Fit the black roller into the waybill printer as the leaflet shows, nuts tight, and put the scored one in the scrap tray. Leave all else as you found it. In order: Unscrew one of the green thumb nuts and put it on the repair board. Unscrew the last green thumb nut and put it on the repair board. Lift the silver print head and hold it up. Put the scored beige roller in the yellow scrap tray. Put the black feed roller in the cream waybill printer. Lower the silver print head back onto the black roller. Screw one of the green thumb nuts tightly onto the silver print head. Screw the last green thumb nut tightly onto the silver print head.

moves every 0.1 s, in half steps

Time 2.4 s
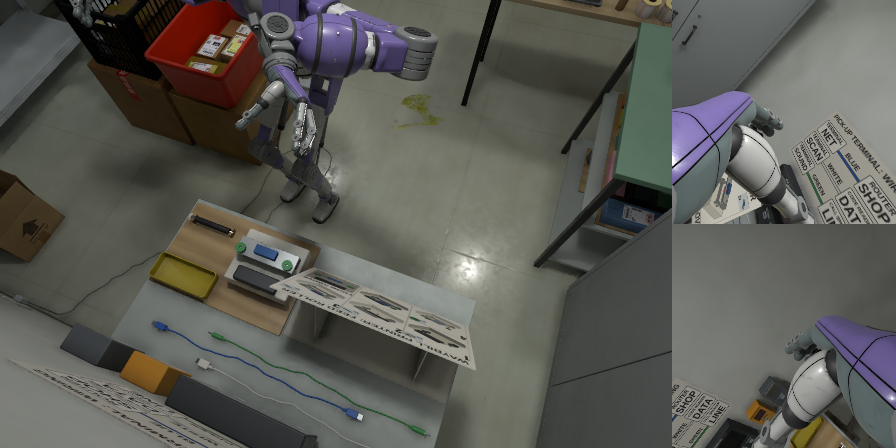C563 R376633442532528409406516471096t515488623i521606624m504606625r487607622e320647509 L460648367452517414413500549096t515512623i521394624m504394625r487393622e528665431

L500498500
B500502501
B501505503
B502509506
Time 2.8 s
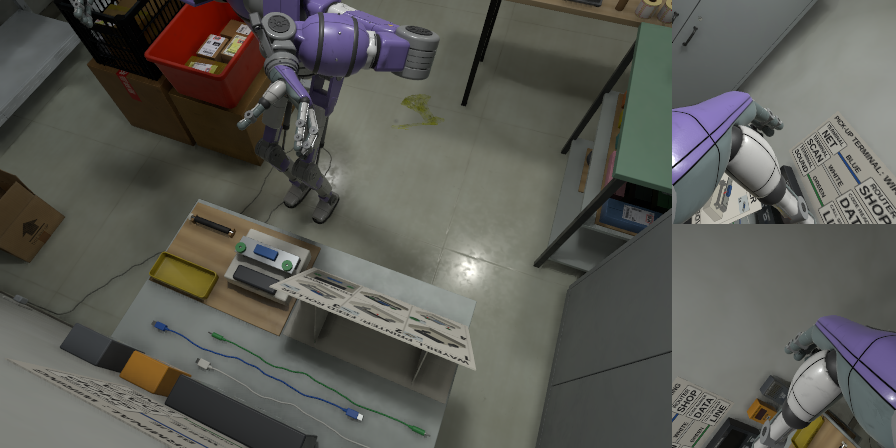C563 R377633441533528410406516471096t515488623i521606624m504606625r487607622e321647508 L461647366453517414412500548096t515512623i521394624m504394625r487393622e529665431

B502513508
B503517510
B503520512
B504523515
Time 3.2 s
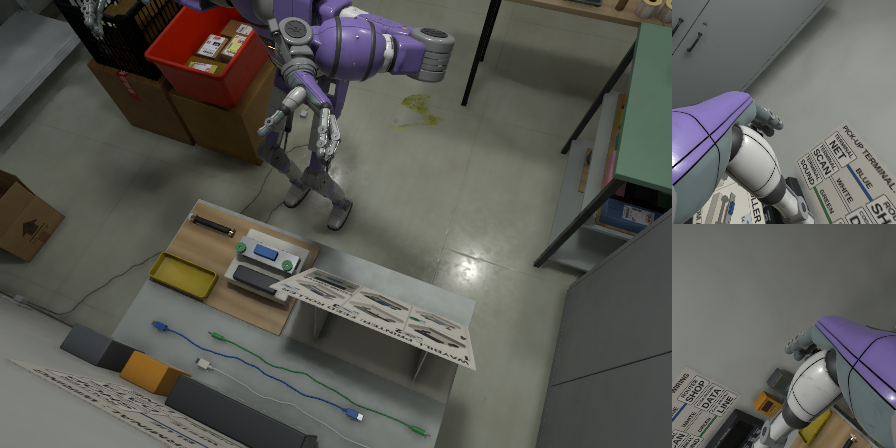C563 R385633434536528411407516468096t515488623i521606624m504606625r487607622e326647500 L472647361456517412411500545096t515512623i521394624m504394625r487393622e537665429

B504526517
B504528518
R502500498 B505531519
B505533520
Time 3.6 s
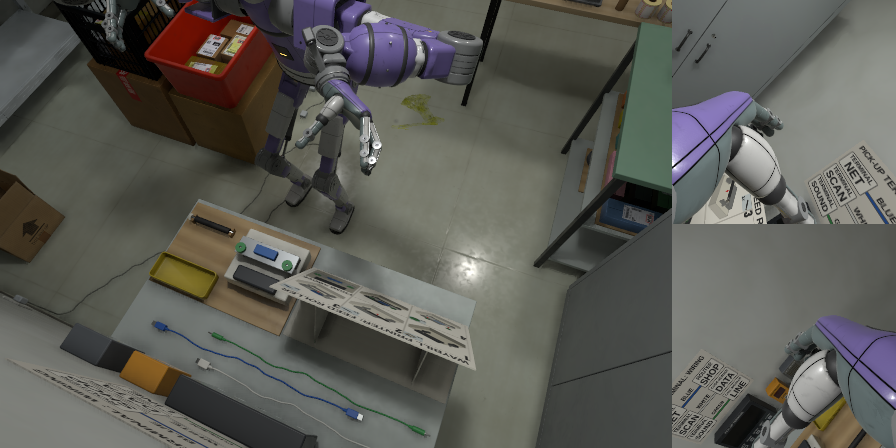C563 R400633422541528413409516462096t515488623i521606624m504606625r487607622e336647485 L490647355461517410408500540096t515512623i521394624m504394625r487393622e551665426

B505535522
B506537523
B506538524
B506539524
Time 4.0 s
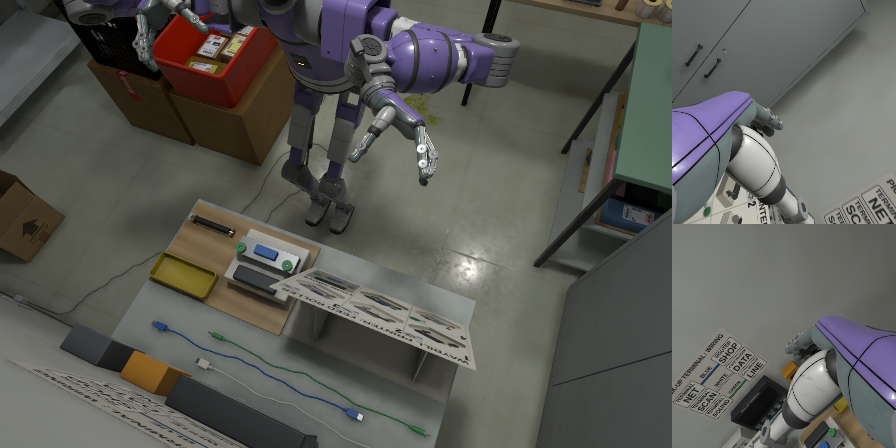C563 R419633408547528416412516456096t515488623i521606624m504606625r487607622e351647468 L514647348467517407406500534096t515512623i521394624m504394625r487393622e569665423

B506539524
B506539524
B505538524
B505538524
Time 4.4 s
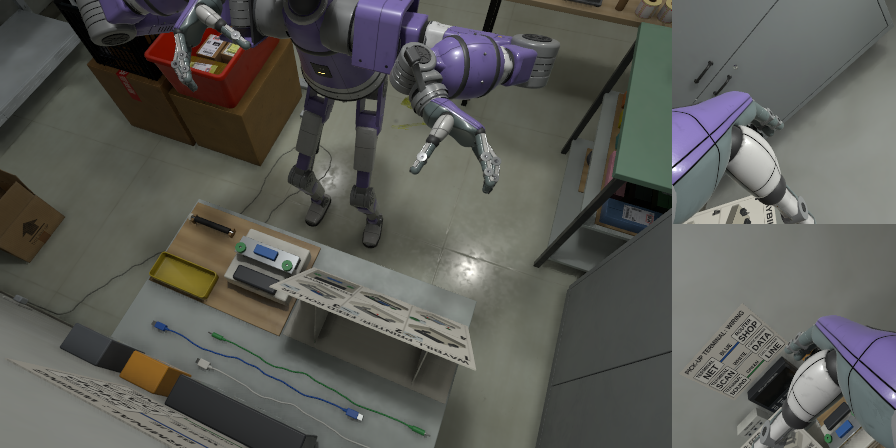C563 R440633396553528420415516450096t515488623i521606624m504606625r487607622e367647450 L539647342474517405404500527096t515512623i521394624m504394625r487393622e588665421

B506537524
B506535522
B505534521
B505532520
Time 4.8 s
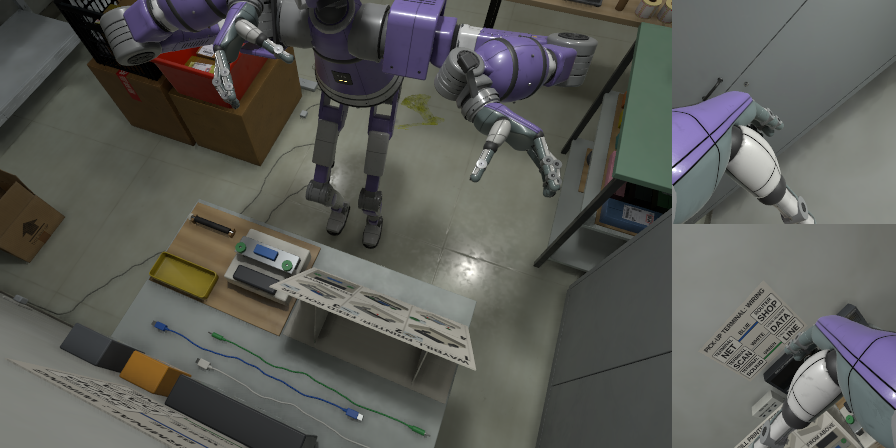C563 R459633385558528423419516444096t515488623i521606624m504606625r487607622e384647434 L562647339480517403402500520096t515512623i521394624m504394625r487393622e606665421

B505530519
B504527517
B504524515
B503521513
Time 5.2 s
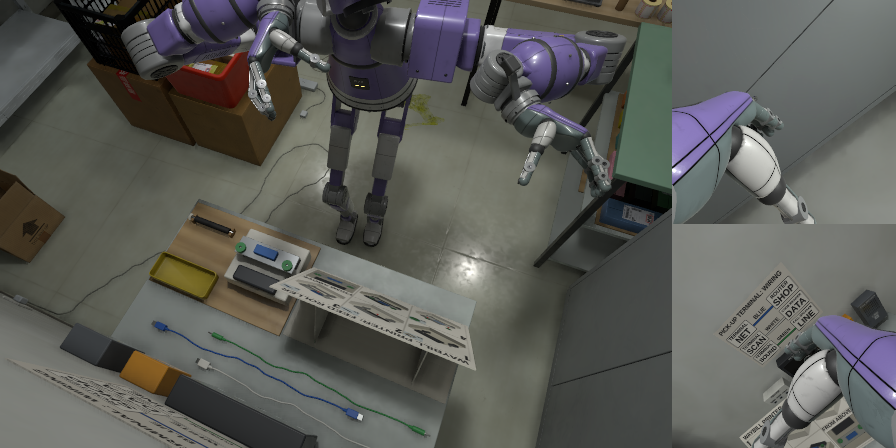C563 R475633379562528426421516440096t515488623i521606624m504606625r487607622e397647423 L579647337485517403401500515096t515512623i521394624m504394625r487393622e620665422

B503518511
B502514509
B502511507
B501507505
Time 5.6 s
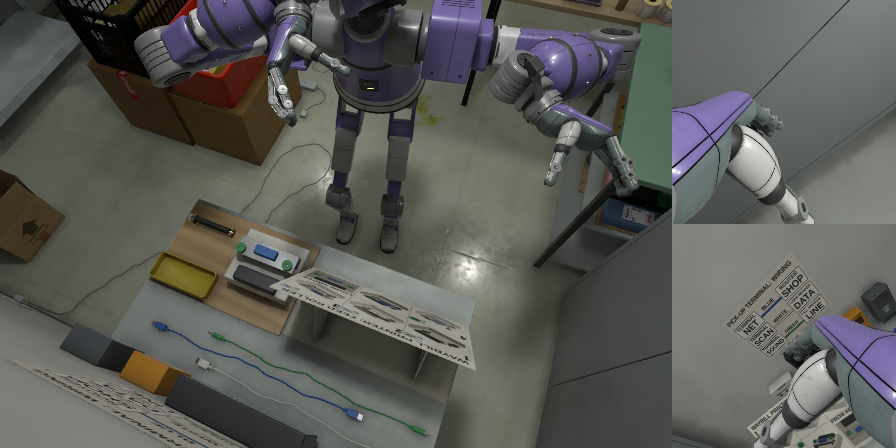C563 R482633376563528428423516438096t515488623i521606624m504606625r487607622e405647418 L588647337488517402401500513096t515512623i521394624m504394625r487393622e627665422

B501503502
hold
hold
hold
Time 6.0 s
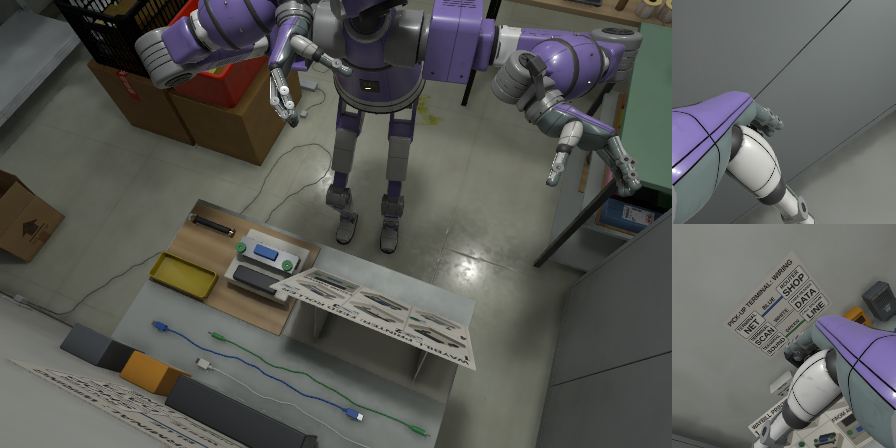C563 R483633376564528428423516438096t515488623i521606624m504606625r487607622e406647417 L588647337488517402401500512096t515512623i521394624m504394625r487393622e628665422

hold
hold
E488500
E461500
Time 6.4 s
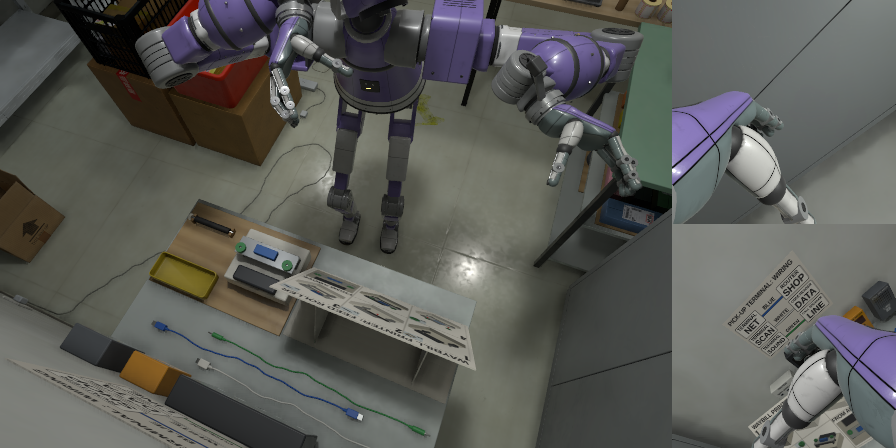C563 R483633376564528428423516438096t515488623i521606624m504606625r487607622e406647417 L588647337488517402401500512096t515512623i521394624m504394625r487393622e628665422

E427500
E400500
E390501
E400501
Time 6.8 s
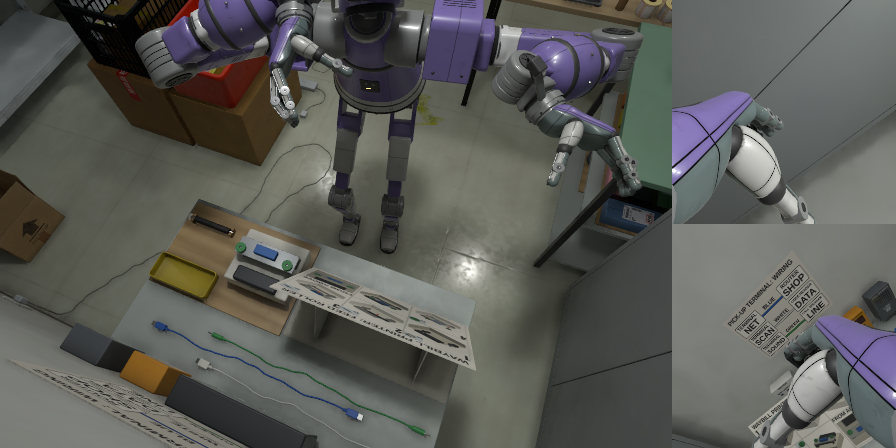C563 R483633376564528428423516438096t515488623i521606624m504606625r487607622e406647417 L588647337488517402401500512096t515512623i521394624m504394625r487393622e628665422

E429500
hold
hold
hold
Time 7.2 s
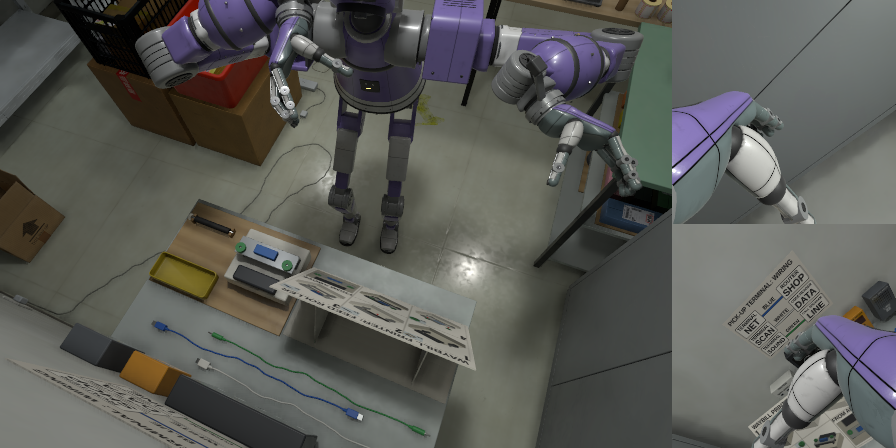C563 R483633376564528428423516438096t515488623i521606624m504606625r487607622e406647417 L589647337488517402401500512096t515512623i521394624m504394625r487393622e628665422

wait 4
Rm500498500
Ri498500500m500481499r500489501
Ri496500500m500456485r500458494
Ri495500500m502444462r502436467
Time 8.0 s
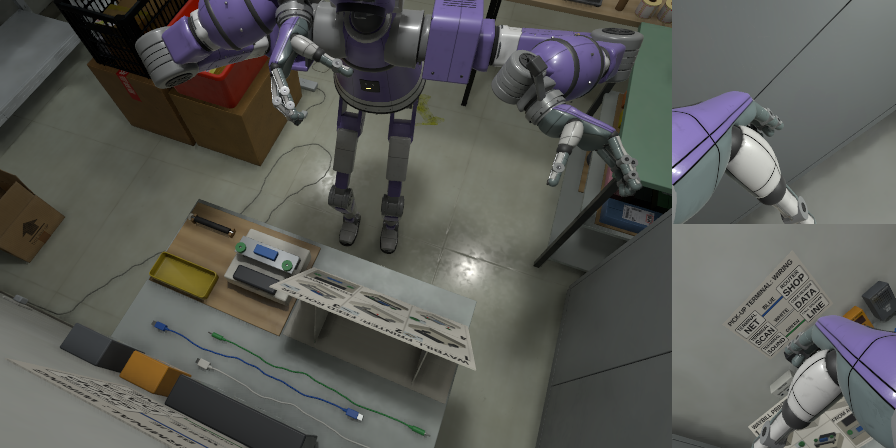C563 R483633376564528428423516438093t515488623i519606624m504586623r487592623e406647417 L588647337488517402401500512096t515512623i521394624m504394625r487393622e628665422

Rm502457456r503447447
Ri498500500m502481467r502475456
Rr501496477
Rm500499493r500499493
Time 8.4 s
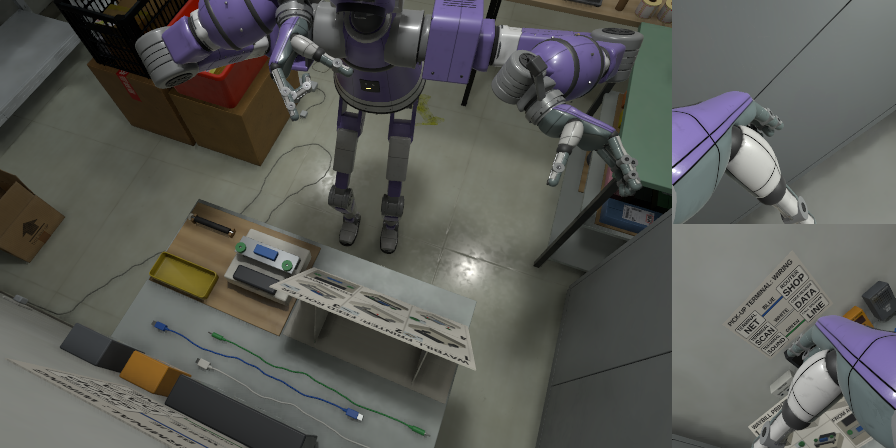C563 R483633376564528428423516438072t515488623i516605624m506544579r490540571e406647417 L589647337488517402401500512096t515512623i521394624m504394625r487393622e628665422

Rm500500496r500500495
Rr500501496
Li501500500r500511501
Li502500500m501500500r500542494
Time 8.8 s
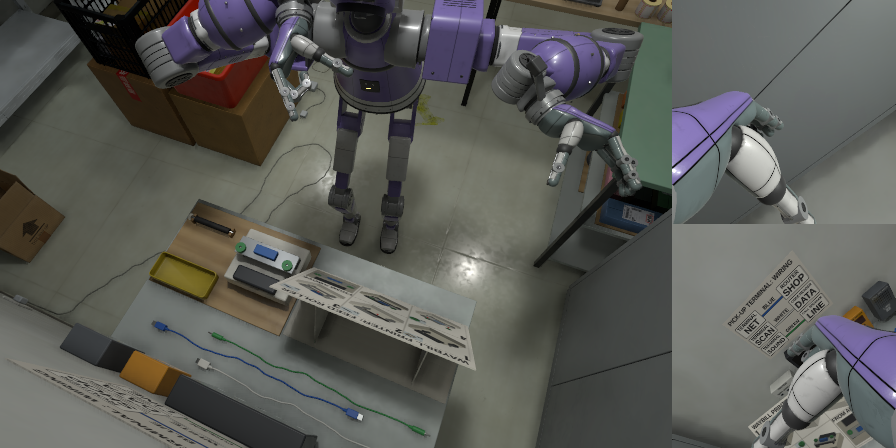C563 R483633376564528428423516438072t515488623i516605624m506544575r490540566e406647417 L589647337488517402401500512096t515512623i521394624m504394625r487395622e628665422

Lm502500500r502564467
Li502500500r503553448
Lr503526454
Lr501503475
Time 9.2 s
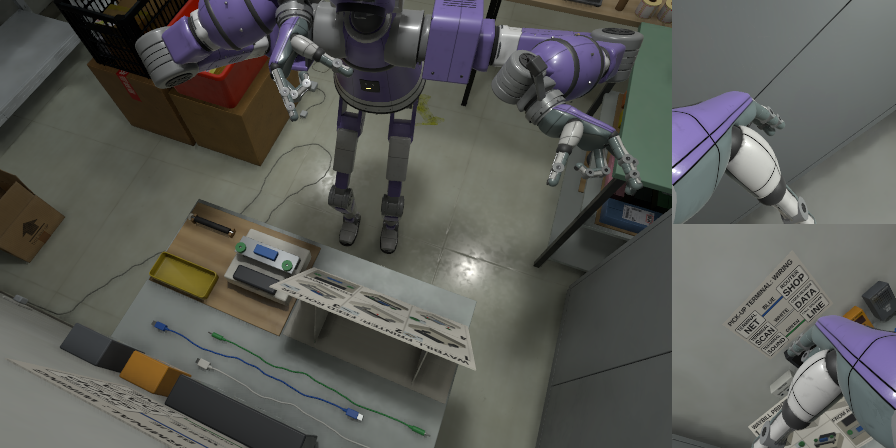C563 R483633376564528428423516438072t515488623i516605624m506544575r490540566e406647417 L588647337488517402401500512096t515512623i524395624m506394625r490461575e628665422

Lr500500492
Lr500499496
Lr500500498
R506506499503498497500
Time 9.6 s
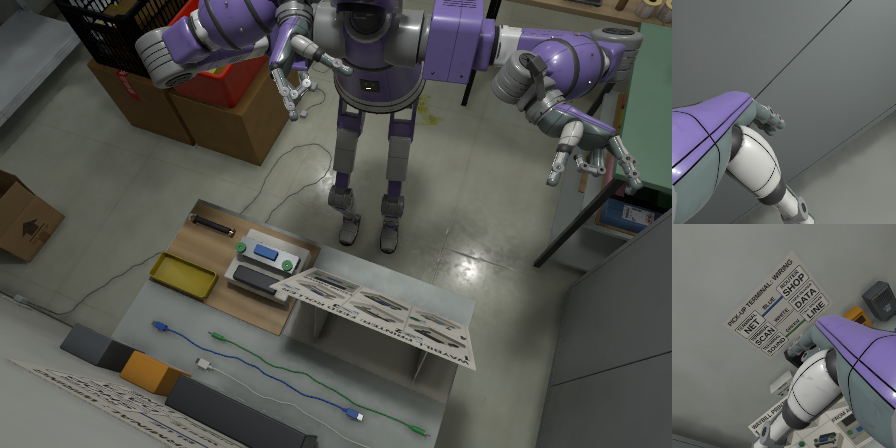C563 R483633376564528428423516438072t515488623i516605624m506544575r490540566e406647417 L588647337488517402401500512096t515512623i524395624m506394625r490460566e628665422

R514512499507494494500e496502501
R520520499510490491500e497502503
R530528503515486486500e495504503
R538536505522482480500e495506503
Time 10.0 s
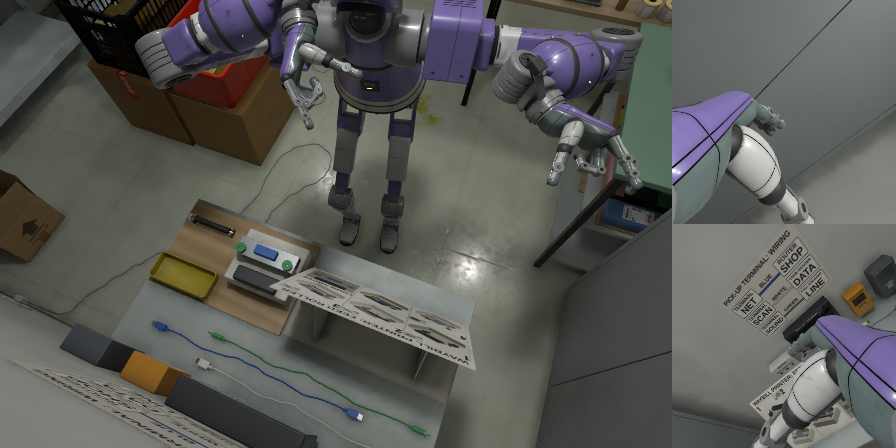C563 R489638376572529437430528434072t515488623i516605624m506544575r490540566e406648417 L588647337488517402401500512096t515512623i524395624m506394625r490460566e628665422

R543542508527480475500e493510504
R548544513534478469500e491512504
R554548520541476466500e493512504
R558548527546476460500e493514504
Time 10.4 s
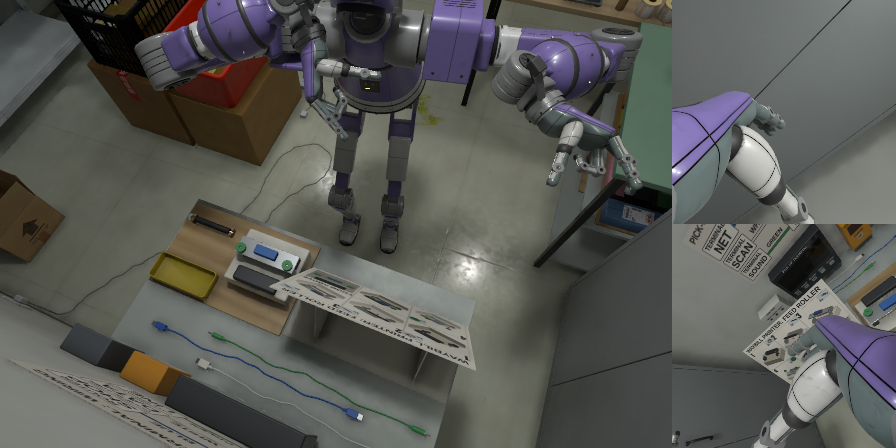C563 R500648381587524457451560437072t515488623i516605624m506544575r490540566e404650417 L588647337488517402401500512096t515512623i524395624m506394625r490460566e628665422

R560542535552480453500e493514504
R559534541561482446500e491514506
R555520542568484441500e487520507
R551508543575488435500e488520509
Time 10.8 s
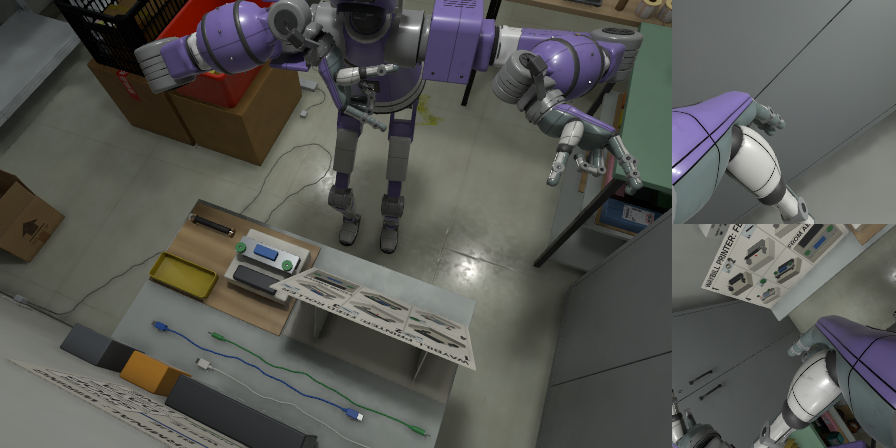C563 R513653390597502474490595471072t515488623i516605624m506544575r490540566e402653418 L589647337488517402401500512096t515512623i524395624m506394625r490460566e628665422

R546492536583494433500e487520507
R537476526590500429500e487522507
R527462508594506426500e487524505
R513454487597512424500e485522508
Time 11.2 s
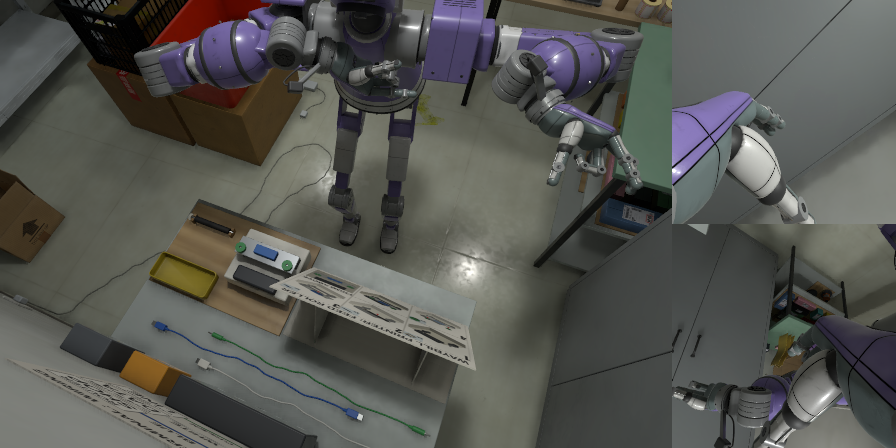C563 R520646394589473463540585535072t515488623i516606624m506544575r490540566e400657420 L589647337488517402401500512096t515512623i524395624m506394625r490460566e628665422

R498452464601516423500e486520511
R481456439603522422500e486526510
R464464416603528422500e490526509
R447482399601532423500e488528509
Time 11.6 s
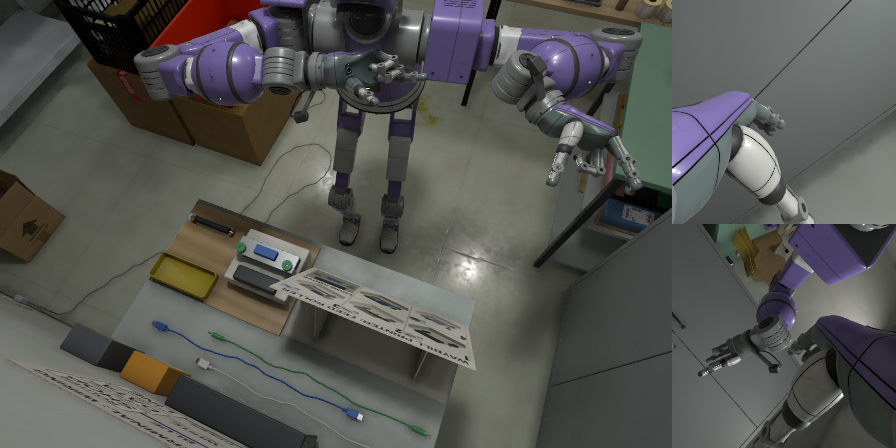C563 R514637378562473426578508562072t515488623i516606624m506544575r490540566e397661422 L589647337488517402401500512096t515512623i524395624m506394625r490460566e628665422

R430502387599536423500e490524511
R413530377595542426500e489522513
R405552385588546430500e492520510
R397574393585550433500e490520511
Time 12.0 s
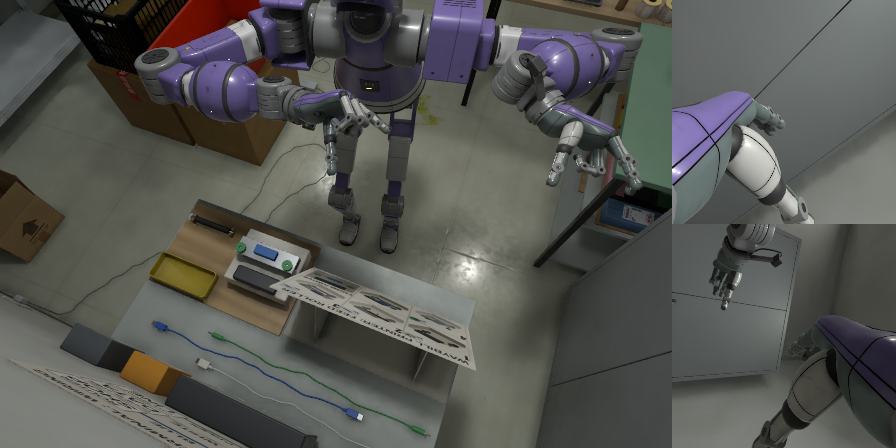C563 R495647352529512405575435515072t515488623i516606624m506544575r490540566e395665424 L588648337488517402401500512096t515512623i524395624m506394625r490460566e628665422

R392592408578552438500e489516513
R388606428571554444500e493514512
R391614448566556449500e494512510
R398614469558554458500e494510510
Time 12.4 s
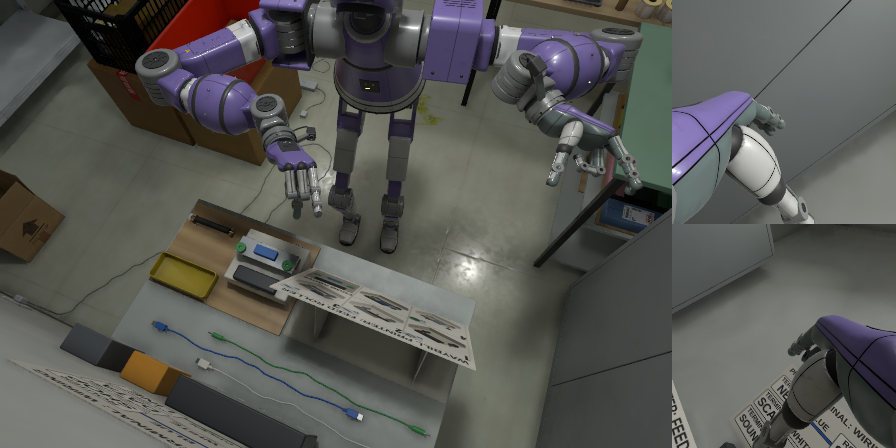C563 R471671338506553415537420453072t515488623i516606624m506544575r490540566e393669427 L588647337488517402401500512096t515512623i524395624m506394625r490460566e628665422

R402612484553554465500e494508510
R411604498546550470500e496510507
R424594510540546476500e497508505
R438578515533540482500e499504502
